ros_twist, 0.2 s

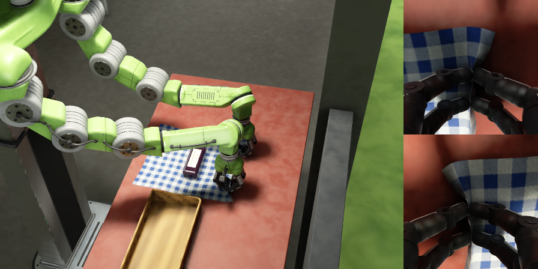R 597 38 791, 0 0 -100, -100 0 0, 0, tips 19 -8 142, 18 6 141, -18 8 141, -18 -7 141. L 600 199 792, 0 0 -100, 100 1 0, 0, tips 18 9 142, 18 -6 141, -18 -8 141, -18 8 141. Base. Camera 885 -1092 2241, -22 66 -72, 96 27 -4

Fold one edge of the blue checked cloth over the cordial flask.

right_twist: {linear: {x: -0.017, y: -0.001, z: 0.000}, angular: {x: 0.00, y: 0.00, z: 0.00}}
right_gripper: {position: 0.000}
right_thumb: {thumb_x: 0.000, thumb_y: 0.006, thumb_z: -0.004}
right_index: {index_x: 0.000, index_y: -0.008, index_z: -0.002}
right_middle: {middle_x: 0.000, middle_y: -0.009, middle_z: -0.003}
right_ring: {ring_x: 0.000, ring_y: 0.009, ring_z: -0.004}
left_twist: {linear: {x: -0.016, y: -0.003, z: 0.002}, angular: {x: 0.00, y: 0.00, z: 0.00}}
left_gripper: {position: 0.000}
left_thumb: {thumb_x: 0.000, thumb_y: -0.006, thumb_z: 0.001}
left_index: {index_x: 0.000, index_y: -0.001, index_z: 0.005}
left_middle: {middle_x: 0.000, middle_y: 0.000, middle_z: 0.000}
left_ring: {ring_x: 0.000, ring_y: 0.000, ring_z: 0.000}
cmd_vel: {linear: {x: 0.000, y: 0.000}, angular: {z: 0.00}}
